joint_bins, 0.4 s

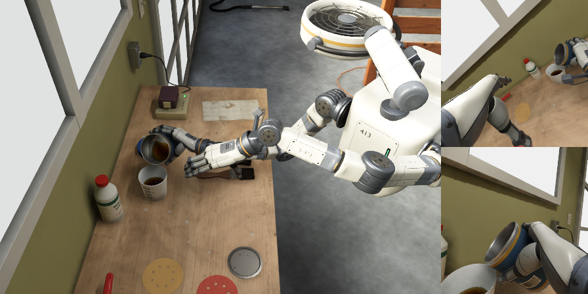R joints 10 23 21 93 -51 -46 90, 487 -562 158, 64 -56 -53, -6 -72 69, 96, tips 17 -11 123, 21 109 122, 4 106 126, -13 107 121, -29 104 102. L joints 108 -16 -84 46 83 -57 25, 520 -239 317, 15 -14 -98, -72 67 -20, 96, tips 15 24 116, 21 -119 118, 4 -119 118, -13 -119 114, -28 -114 95. Torso joints 628. Camera 988 301 1119, -48 -53 -70, -74 67 0

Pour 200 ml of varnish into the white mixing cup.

116 117 155 137 138 150 167 237 128 128 128 128 128 128 128 128 128 128 128 128 128 128 128 128 128 128 127 128 128 128 255 128 128 128 128 128 128 128 128 128 128 128 128 128 128 128 128
